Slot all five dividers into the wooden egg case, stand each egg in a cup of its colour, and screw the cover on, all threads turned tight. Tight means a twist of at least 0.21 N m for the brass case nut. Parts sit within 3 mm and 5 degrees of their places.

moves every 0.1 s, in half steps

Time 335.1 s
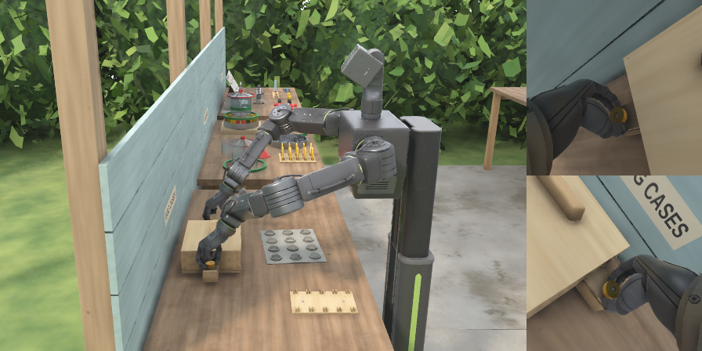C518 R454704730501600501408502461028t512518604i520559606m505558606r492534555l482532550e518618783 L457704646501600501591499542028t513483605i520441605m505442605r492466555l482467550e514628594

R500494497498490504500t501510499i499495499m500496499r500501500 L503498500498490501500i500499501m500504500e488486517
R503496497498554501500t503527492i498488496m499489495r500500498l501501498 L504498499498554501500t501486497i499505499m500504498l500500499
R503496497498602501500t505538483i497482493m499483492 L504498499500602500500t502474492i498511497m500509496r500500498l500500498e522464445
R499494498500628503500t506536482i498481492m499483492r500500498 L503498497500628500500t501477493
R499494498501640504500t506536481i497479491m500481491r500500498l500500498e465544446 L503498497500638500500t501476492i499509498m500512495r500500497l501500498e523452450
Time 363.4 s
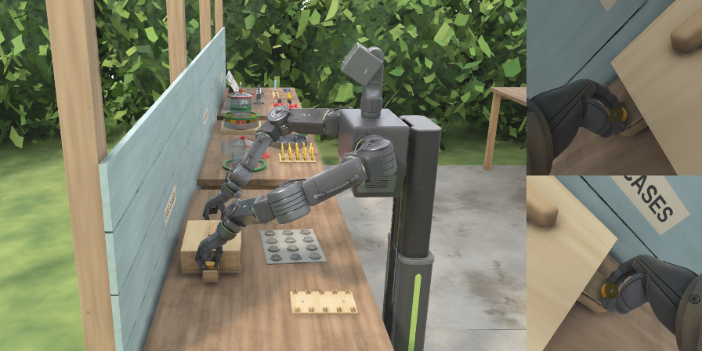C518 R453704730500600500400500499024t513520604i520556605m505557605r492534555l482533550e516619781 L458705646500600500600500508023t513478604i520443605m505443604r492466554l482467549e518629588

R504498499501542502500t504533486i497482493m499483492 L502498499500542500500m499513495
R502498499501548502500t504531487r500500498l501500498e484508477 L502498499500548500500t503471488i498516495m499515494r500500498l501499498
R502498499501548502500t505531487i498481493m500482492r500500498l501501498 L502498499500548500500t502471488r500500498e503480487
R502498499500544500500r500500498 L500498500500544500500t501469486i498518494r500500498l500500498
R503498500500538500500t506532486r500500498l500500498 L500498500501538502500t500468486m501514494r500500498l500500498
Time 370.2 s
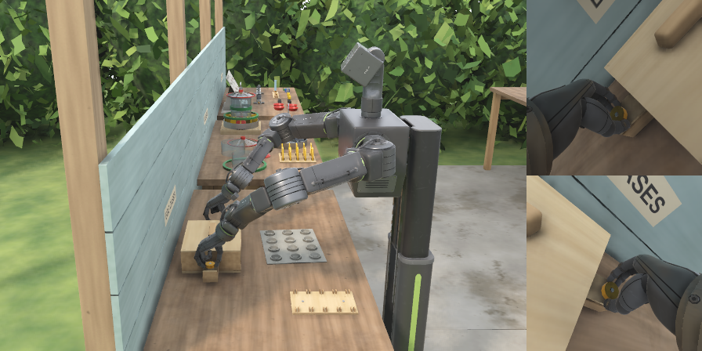C518 R454704730500600500401500515028t508519604i521559605m505560606r492534549l482534543e518626781 L458704646500600500600500490028t518481605i520440605m503441605r492466548l482466544e516620589

Rt503498500m500501500r500500505l501499504 Li499500500
Rt503500500i499501500 Lt498501500i500501500m501500500r500500503l500500501
Rm501499500 L503498500t496501500i501500500m501500500l501501503
Rr500500502l500500501 Lt496500500i501499500m501499500r500500505
Rl500500501 Lm501499500l501500504
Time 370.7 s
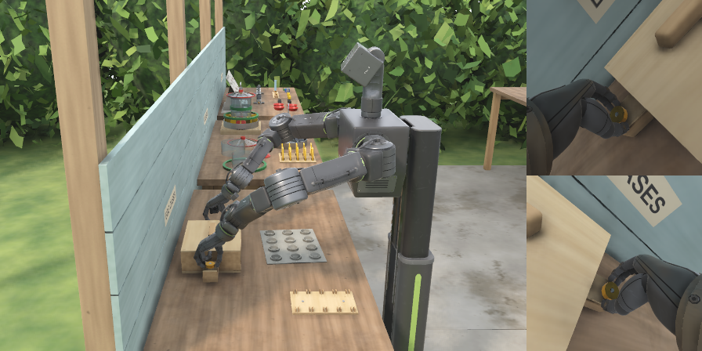C518 R454704730500600500401500515032t512517604i520561605m505561605r492534554l482532547e518626781 L458704646500600500600500490031t514483605i520439605m504440605r492467551l482467546e516620589

Rr500500502l500500501 Ll500500503
Rl500500502 Lt499500500r500500502
Ll500500502
hold
Lr500500501
hold
hold
L502498499
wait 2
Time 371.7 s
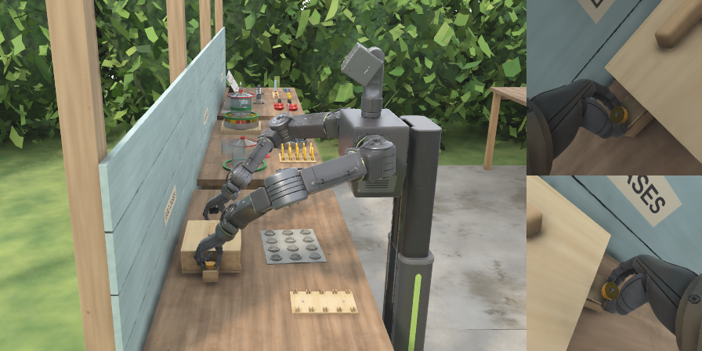C518 R454704730500600500401500515032t512517604i520561605m506561605r492534556l482532550e518626781 L458704646500600500600500490031t513483605i520439605m505439605r492467555l482467550e516620589

R502498499500462500500
R502498499500428500500
R503498500500432500500
R504496502498460501500t501502501i500497500m500497500
R506498501498488501500t501504501i500494500m500494500
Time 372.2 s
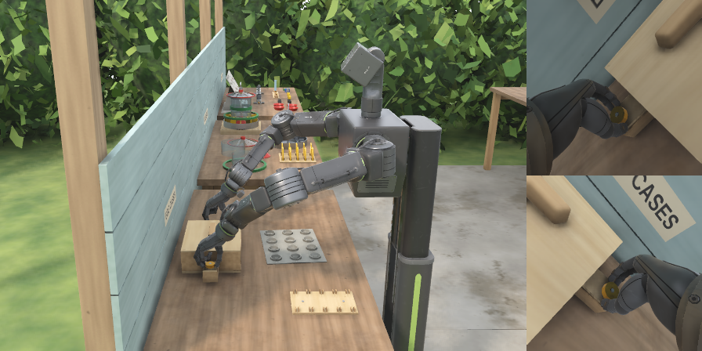C518 R454704730500600500401500484029t512518605i520560605m506560606r492534556l482532550e520624784 L458704646500600500600500490031t513483605i520439605m505439605r492467555l482467550e516620589

R504498499500502500500t501505500
Rt500506500i500494500m500499500
R503498497500508500500t500507498i499496499m500496498
R504498499500520500500t502520494i498491497m499489496r500500498l500501499
R503498500500534500500t504531487i497485494m499483492l501500498 L502498499
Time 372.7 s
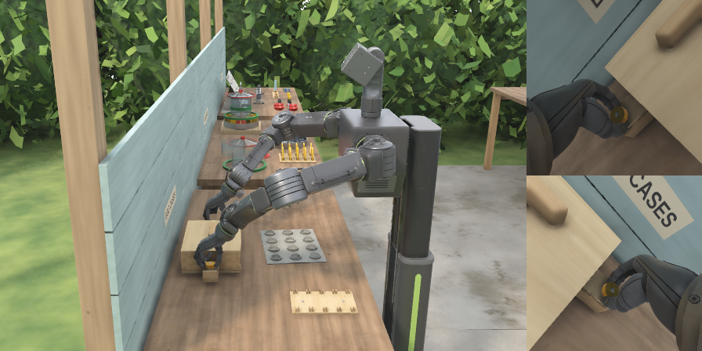C518 R454704730500600500401500488023t512521604i520556606m505558606r492534555l482533549e520625784 L457704646500600500600500490031t513483605i520439605m505439605r492467555l482467550e516620589

R502498499500544500500t505534485i497482494m499481492r500500497e488512482
R502498499501548502500i498482493l501500498
R503498500501548502500m499481492r500500498l501500498
R503498500501544502500i497483494r500500498
R501498502500538500500t510533485r500500498l500500498
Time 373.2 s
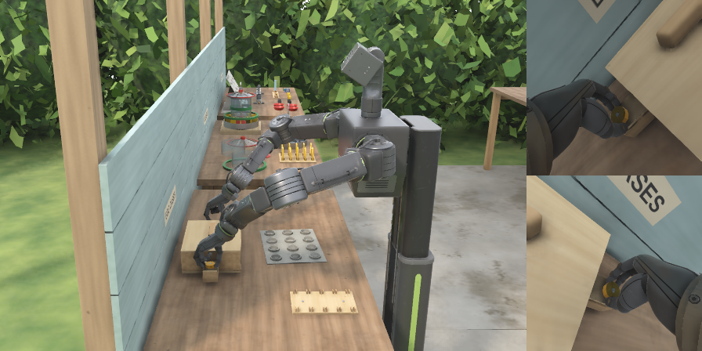C518 R454704730500600500402500518020t507523604i522554605m504558605r492534552l483533546e518627781 L457704646500600500600500490031t513483605i520439605m505439605r492467555l482467550e516620589

R501496502500532500500
R501498502500526500500t513533485r500500498l500500498e486500483
R503498503500524500500
R503498503500522500500r500500498l500501499
R503498503500522500500
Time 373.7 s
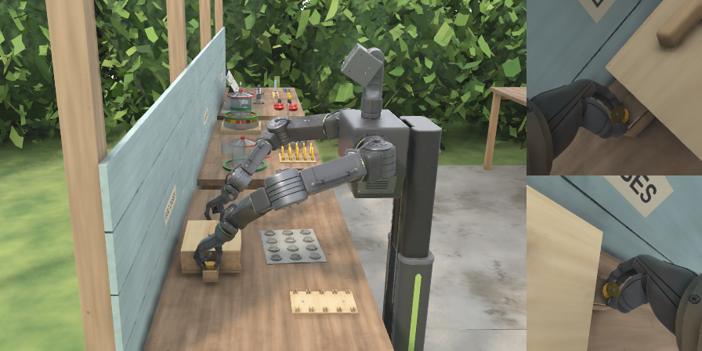C518 R454704729500600500407500536020t507523604i521554605m504558605r492534549l482533544e516628778 L457704646500600500600500490031t513483605i520439605m505439605r492467555l482467550e516620589

R504498502500520500500t514533484i496483493r499501498
R504498502500520500500
R503498503500520500500
R503498503502520499500t512526490i497487495m500485494l500501499
R504498502502516499500t505509498i499495499m500495498l500501500
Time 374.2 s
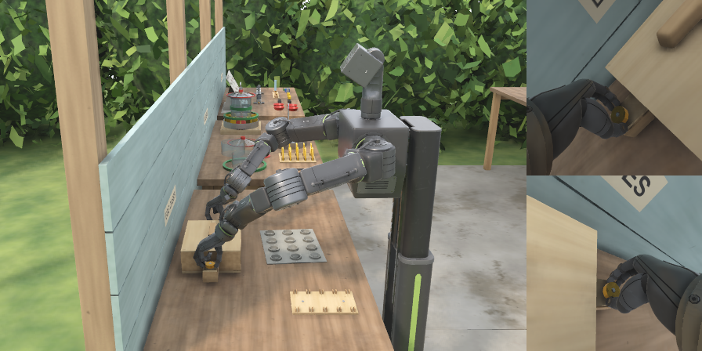C518 R454704729500600500412500548021t507523604i521554605m504558606r491535547l482534543e515629776 L457704646500600500600500490032t513483605i520439605m505439605r492467555l482467550e516620589

Rt500499500i500501500m500501500l500499500
Ri500501500m500501500l500499501
Rt501498500i499502500m500501500
Rt501498500i499502500m500502500
R503498500t502494500i499504500m500504500r500500501l501500501
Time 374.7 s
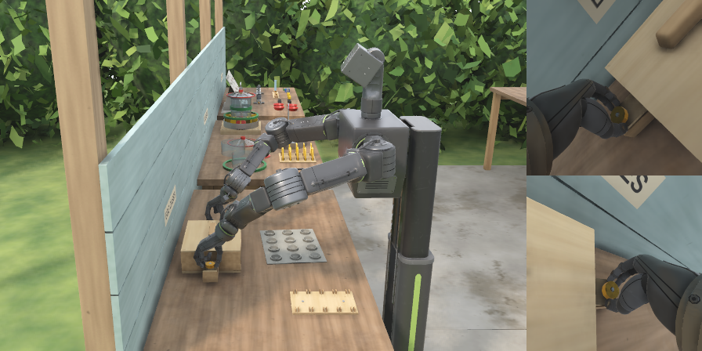C518 R454704730500600500414500551027t507520604i521559606m504561606r491535547l482534544e514629775 L457704646500600500600500490032t513483605i520439605m505439605r492467555l482467550e516620589

Rt503496500r500500503
Rt504498501m501501500r500499503l501499504
Rt504500501m501498500r500499505
hold
Rt502501500i499500500r500500504
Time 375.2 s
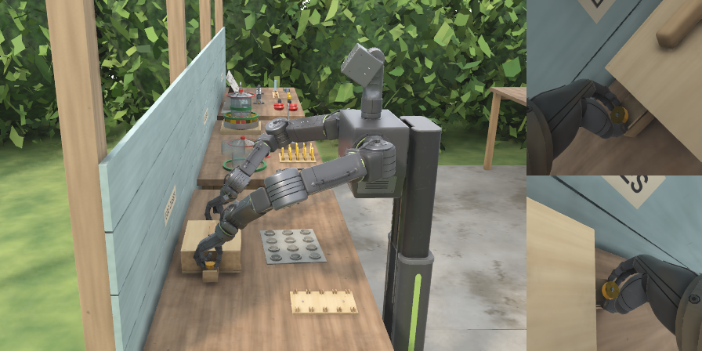C518 R454704730500600500414500551032t512517605i521562606m505562606r491534553l482532548e514629775 L457704646500600500600500490032t513483605i520439605m505439605r492467555l482467550e516620589

Rr500500502l500500501
Rr500500502l500500501
Rl500500501
Rl500500501
hold
R503498500498494501500
R500498500498464501500
R501498502500430500500 L503500500500496500500
R501498502500402500500e529474548 L503498500500476500500e491504518
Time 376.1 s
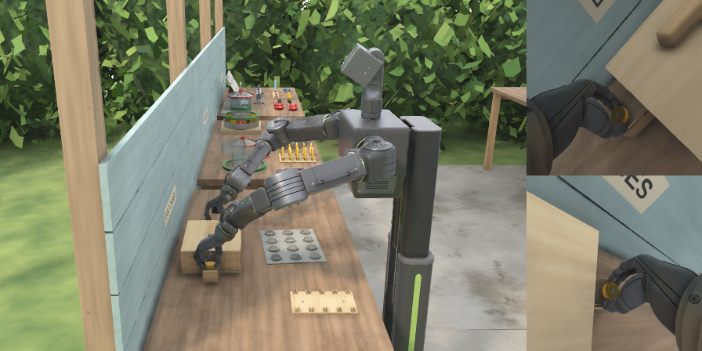C518 R454704730500600500407500537031t512518604i520562606m505561606r491534555l482532550e516629778 L457704646500600500600500491032t513483605i520439605m505439605r492467555l482467550e516620589

R504498502500388500500 L503498500500454500500
R503498500498382501500e523460538 L501498502500438500500
R503498500498388501500 L501500502500434500500
R501496502497420503500 L503500500500452500500
R498496501498460504500t500503500i500496500m500496500 L504500502500476500500t500497500i500502500m500502500
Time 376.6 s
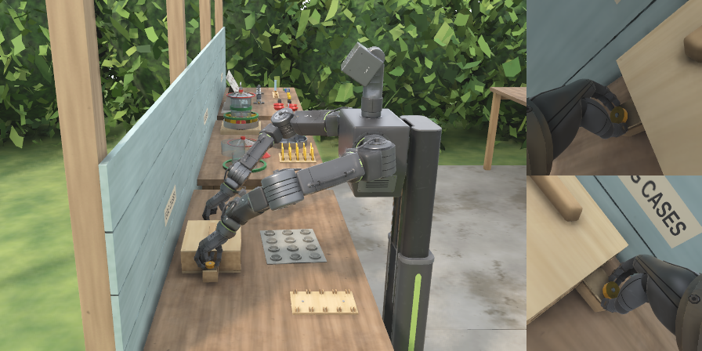C518 R454704730501600501404501471031t512518604i520562606m505561606r491534555l482532550e520622785 L457704646501600500598499522032t513483605i520439605m505439605r492467555l482467550e513623594

R498496501500488503500t500505500i500494500m500494500 L504500499500494500500t500495500i500504500m500504500
R502498499500502500500i500494500m500494500 L504500499498504501500t500495500i500504500m500504500
R503498500500506500500t500499500i500494500m500494500 L504498499498506501500t500501500i500504500m500504500
R502498499500508500500t500507499i500496499m500496498 L502500499500508500500t500501500i499500500m500505500
R503498500500514500500t502521494i499490497m500490495r500500498l501501499 L502500499500514500500t500492498i499503499m500502499
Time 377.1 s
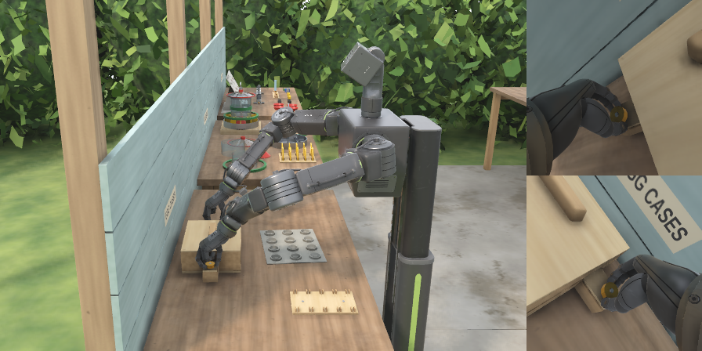C518 R453704730500600500407500463025t512519605i520556606m505556606r491534555l482532550e520621785 L458704646500600500597500526026t513482605i520442605m505443605r492467555l482467550e513623594

R504498499500520500500t504533487i498485494m500485492l501500498 L503498500500522500500t502478494i499509498m500508497r500499498l500500498
R504498499500524500500t505536484i498484494m500484492r500500497 L504498499500524500500t502473491i499512497m500510496r500500497
R502498499498522501500t505535484i497482493m499482492l501500498 L502498499500522500500m500511496l501500498
R502498499500518500500r500500498l501500498 L502498499501518502500t501474491i498513496m500513495r500500498l501500498
R502498499500512500500r500500498 L500498500501514502500t501471488i498515495m499514494r500500498
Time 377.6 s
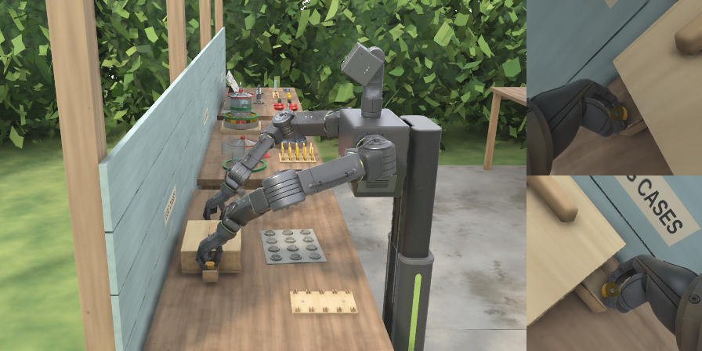C518 R454704730500600500403500476021t510522604i521555605m504556605r492534552l483533547e521624785 L458705646500600500599500513022t515478604i520443605m505444605r492466552l483467548e514622592

R500498500500508500500t508534484r500500498l500500498 Lt501468486i498517494m499515493r500500498l500500498
R501498502500506500500 L501498502500506500500t501466485r500500498l500500498
Rr500500498l500500498 Lt500467485r500500498
R501498502501504502500 L500498500500504500500r500500498l500500498
Le497492503
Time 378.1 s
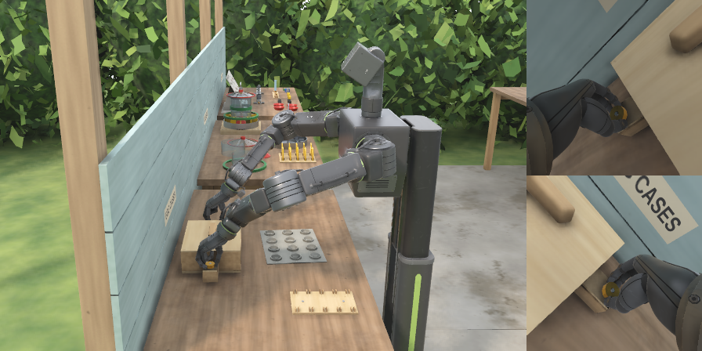C518 R454704730500600500402500480021t509522604i520555605m504556605r492533550l482533544e521624785 L458705646500600500600500508021t515478604i520444605m503445604r492467549l482467545e515622591

Rt510534484r500501498l500501499e492494494
R501498502500502500500 Lt499467485i497517494r500499499l500499499
hold
hold
hold
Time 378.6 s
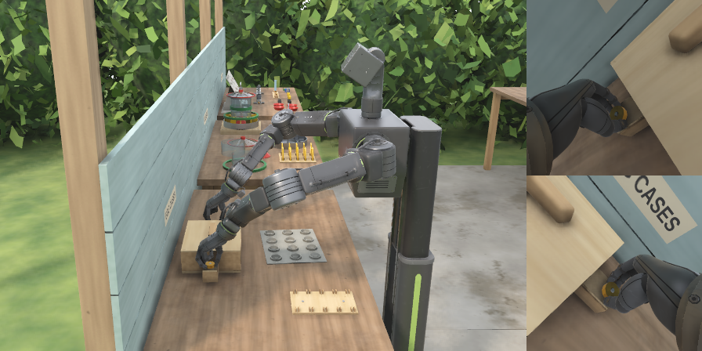C518 R454704730500600500402500480021t510522604i521555605m504556605r492534548l482534543e520623785 L458705646500600500600500508021t515478604i519444605m503445604r492466548l482466543e515621591

R500498500500506500500 L502498499500502500500t499467485r499499499l500499499
R500498500500510500500 L502498499500506500500
R500498500500512500500t511535484i497482493r500501499l500501500 L502498499500508500500
R501498502500514500500 L502498499500508500500
R503498500500514500500 L500498500500508500500t497467485r500499500
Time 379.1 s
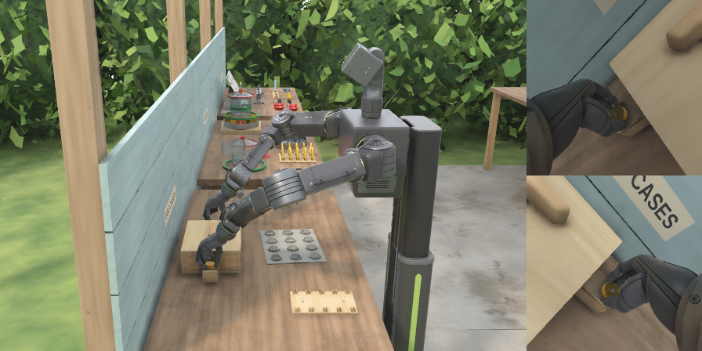C518 R454704730500600500401500486020t510522604i522554605m504556605r492535547l482535543e520624784 L458705646501600500600499504021t515478604i519444605m503445604r491465547l482465543e515621591

R502498499500514500500 L500498500500508500500
L500498500500508500500
R502498499500508500500t512535483i495481492r499501500
R502498499500510500500 L502498499500510500500
R500498500500516500500 L502498499500516500500
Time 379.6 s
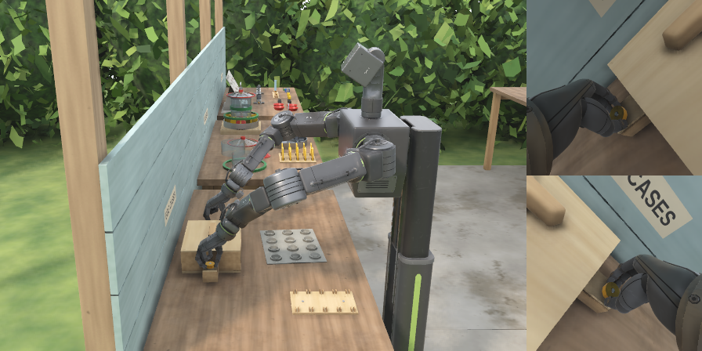C518 R454704730500600500400500492021t508522604i520554605m504556605r491536547l482535543e520625784 L458705646501600500600499499021t515478604i519444605m503445604r491464547l482465543e515621590

R501498502500520500500t514535483 L502498499500520500500t496467485
R501498502500524500500 L502498499498522501500
R501498502500526500500 L502498499498524501500
R503498497500526500500t512528489i498485495m501486494 L502498499501524502500t496474490i499513496m501511496
Rt503510498i499494499m501497499 L502498499501520502500t498491498i500505499m501504499
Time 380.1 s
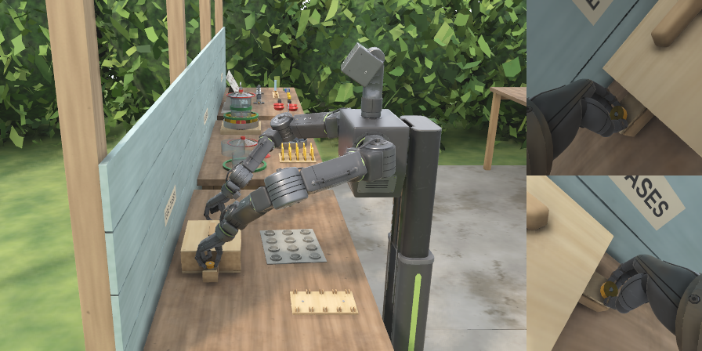C518 R454704731500600500400500507020t509522604i520556605m504554605r491536547l482535543e519626783 L458705646500600500599500485021t516478604i519443605m503445605r491464547l482465543e516620589

Rt499499500i500499500m500503501 Lt500501500i500499500m500499500
R503498495t500499500i500501500m499503500 Lt499501500i500499500
Rt501498500m499503500 Lt498501500i500498500m500498500
Rt501498500i500502500m500503500 Lt498501500i500498500m500498500
Rt502495500i500505500m500505500r500499501l500500501 Lt499503500i500496500m500496500
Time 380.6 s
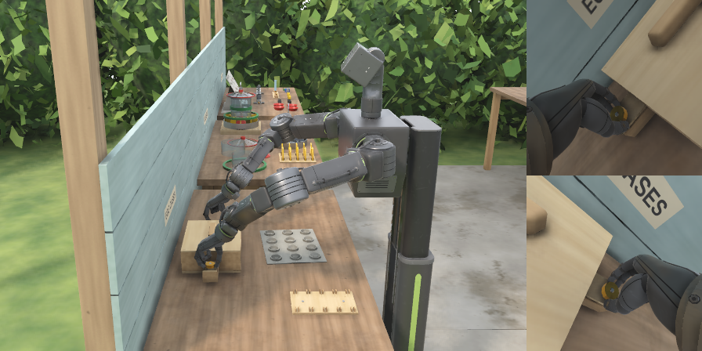C518 R454704730500600500401500510028t508518604i520558606m504559606r491536547l482535543e519627782 L458704646500600500598500481028t516481605i519441605m503442605r491464547l482465543e516620588

Rt503497500m501504500r500499504l500499503 Lt499503499i500498500
Rt503499500i500502499m501501499r500499503 Li499500500m500499500
Rt503501500r500499506l501498503 Lt498501500i500501500m501500500r500501504l500501501
Rm501499500l501499503 Lt498500500m502500500r500501503l500502504
Rl501499502 Lt498499500i501500500m502499500r500502506l500501503
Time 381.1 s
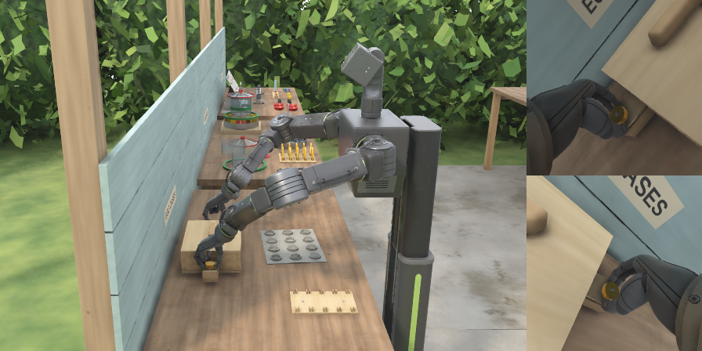C518 R454704730500600500401500510032t512517604i520561605m505561605r491534554l482533548e519627782 L458704646500600500598500481032t514484604i519440605m504440605r492465550l482467545e516620588

Rt501501500r500500502 Lr500501504l501501505
Rl500500501 Lr500501504
Rl500500501 Ll501500503
hold
Rl500500501 Lr500500501l500500501
R502498499501496502500
R502498499500472500500
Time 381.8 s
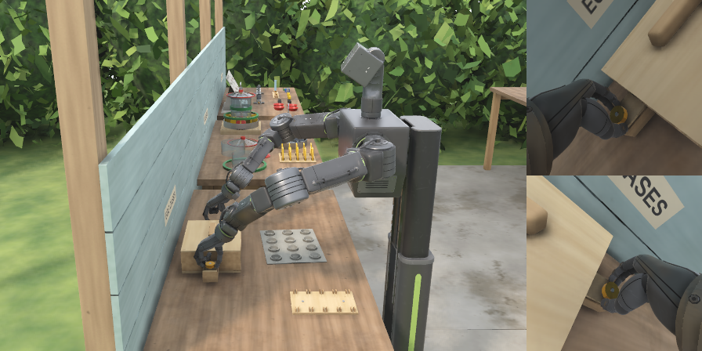C518 R454704730500600500400500510031t512517604i520561605m505561605r491534555l482532550e519627782 L458704646500600500598500481031t513483604i520439605m505439605r492466555l482467550e516620588

R503498500500444500500 L503498500500492500500
R503498500500422500500e510470518 L501498502500456500500e488510520
R501498502500416500500 L501498502500422500500
R501496502498438501500 L501498502500430500500
R500496503498468501500t500502500i500499501m500497500 L502498499500458500500t500498500i500503500m500502500
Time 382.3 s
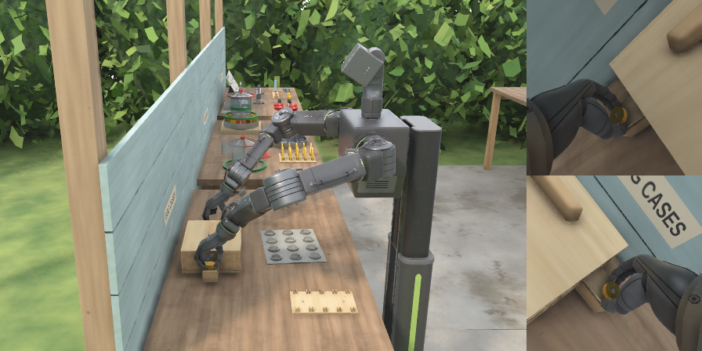C518 R454704730500600500406500467031t512517604i520561605m505561605r491534555l482532550e520622785 L457704646500600500600500510031t513483604i520439605m505439605r492466556l482467550e515622591

R501496502498492501500t500505500i500497501m500495500 L503498497500486500500t500496500i500505500m500504500
R503498500501504502500i500496500m500495500 L503498497500500500500t500496500i500505500
R504498499t500499500i500494500m500495500 L502498499500504500500t500496500i500505500m500504500
R503498497500508500500i500494500m500499500 L502498499498508501500t500501500i500501500m500504500
R503498497500514500500t501506499i500497499m500496498 L502498499498514501500t500494499i499504499m500502499
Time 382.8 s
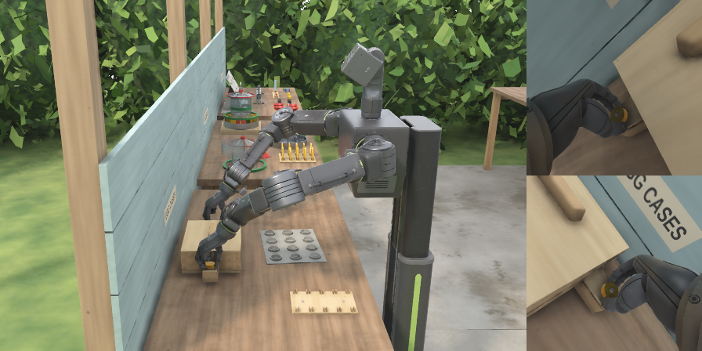C518 R454704730500600500406500465026t512518604i520557606m505557606r491534555l482532550e520622785 L457704646501600500599499514025t513481605i520443606m505443605r492466556l482467550e514622592

R504500499500522500500t502521495i499491497m500490496r500500498l501501498 L503498500500522500500t501480494i499510497m500507497r500500498l500500498
R504500499500524500500t503532488i498486494m499484493 L503498500500524500500t502474492i498513496m500509496
R503498500500522500500t503526491i498488496m499487495r500500497 L502498499500522500500r500500497l501500498
R502498499500518500500t504523492l501500498 L502498499500518500500t501474491i498514496m500511496l501499498
Rt505524491m500486494r500500498 L502498499500512500500t501471489i498516495m500513495r500500498e498494501
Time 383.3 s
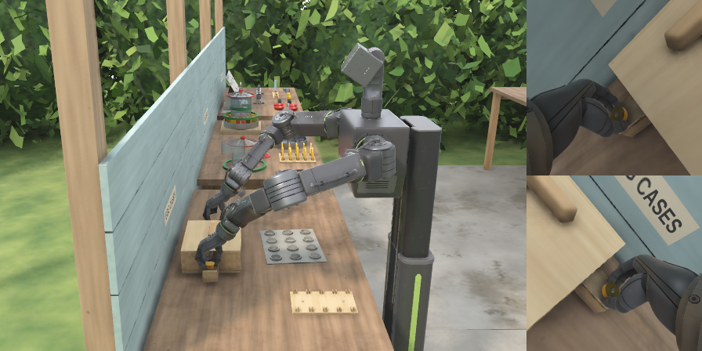C518 R454704730500600500402500478021t510522604i520555605m504557605r491534553l482533548e521624785 L457704646500600500600500501022t515479604i520444605m505445604r492467553l483467547e515622590

R501498502500508500500t506528489i498487495m500484493r500500498l500500498 L503498500500508500500t501468486i498518493m499514494r500500498l500500498
R501498502500506500500t507531487i498485495m500483492r500500498l500500498 L503498500500506500500t500466485r500500498l500500498
Rt508532486i497484494m500482492r500500498 Lr500500498
R503498500500504500500r500500498l500500498 L503498500500504500500r500500498l500500498
Rr500501498
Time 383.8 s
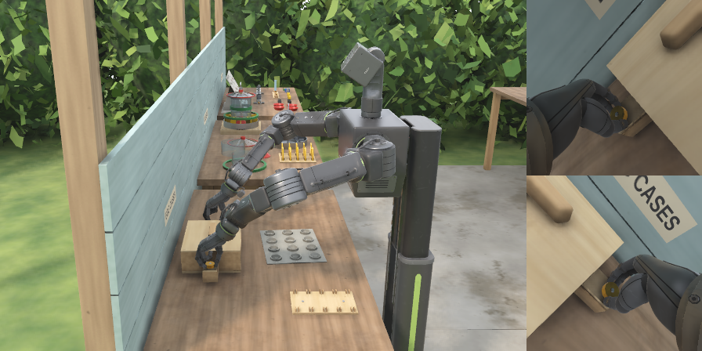C518 R454704730500600500402500482021t510522604i520555605m506556605r492534550l482533545e521624785 L458704646501600500600499497021t516478604i520444605m503446604r492467550l482466545e515621590

hold
Lt499467485i497518493r500499499l500499499
Rr500501499l500501499
hold
Rt509533485r500501499 L502498499
R503498500501502502500 Lt498468485r500499499l500499500
R503498500501506502500 L502498499500504500500
R503498500500510500500 L502498499500508500500
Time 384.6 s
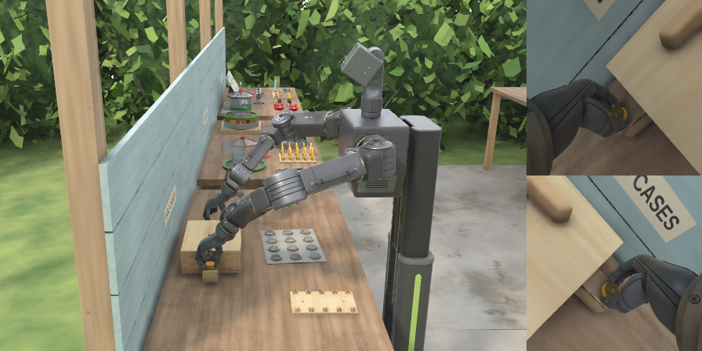C518 R454704730500600500401500483021t510522604i520555605m506557605r492536548l482534543e521624785 L458704646501600500600499496021t515478604i519444605m503445604r492465548l482465543e515621590

R503498500500512500500 L502498499500512500500
R503498500500514500500 L502498499500514500500t497468486r499499499
R503498500500514500500t510533485m498481491r500501499l500501500 L502498499500514500500
R503498500500514500500 L502498499501512502500
L502498499501510502500
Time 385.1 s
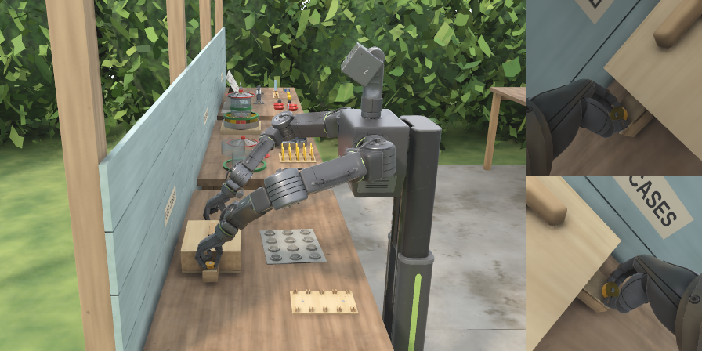C518 R454704730500600500400500490021t509522604i520555605m505557605r492536547l481535543e520625784 L458704646501600500599499488021t515478604i519444605m503446604r491464547l482465543e516620589

R501498502500508500500t512533485
R501498502500510500500 L502498499500510500500t495467485i499519493m502513494
R501498502500516500500 L502498499498516501500
R501498502500522500500 L502498499500520500500
R503498500498524501500t514533484 L501498502500524500500
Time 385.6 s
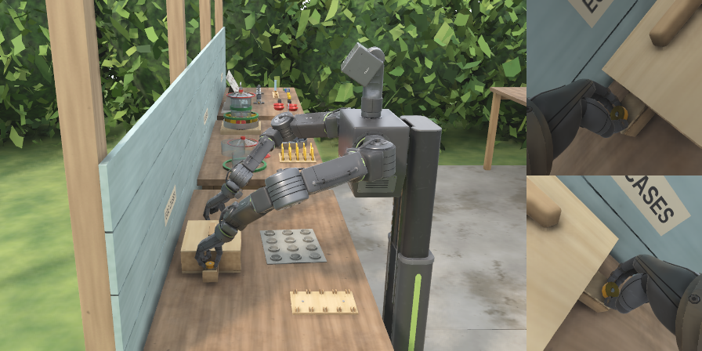C518 R454704730500600500400500496021t509522604i520555605m505557605r492537547l481535543e520626784 L457704646500600500598500482021t516479604i521445605m505445604r491464547l482465543e516620588

R502498499498526501500 L501498502500526500500
R502498499500524500500t511526490i498487496m499486494 L501498502500526500500t497475491i497513496m500510496
R503498497500518500500t504509498i499496499m500495498 Lt498491498i499504499m500504499e497486503
Rt499499500i500499500m501502501e492500491 Lt501501500i500498500m500501500
Rt499498500i499500500m501503501 Lt500501500i501497500m500499500
